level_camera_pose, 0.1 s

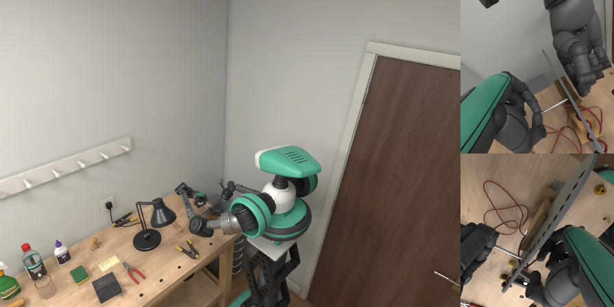R -85 1255 1327, -76 37 -53, 27 93 27, 7, tips 17 31 107, 18 63 108, 6 44 74, -10 40 66, -21 39 59. L -134 1255 1390, 18 98 -7, -69 8 -72, 0, tips 17 -39 107, 19 -51 109, 6 -45 63, -10 -43 56, -22 -42 51. Base. Camera 1406, 2 52 85, 100 -3 0
R479814582424537447527593527007t500500500i500500500m500500500r500500500l500500500 L467814597518598493431508428000t500500500i500500500m500500500r500500500l500500500 B500500500

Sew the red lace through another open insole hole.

L468814596518598493431508428000t505483490i504516487
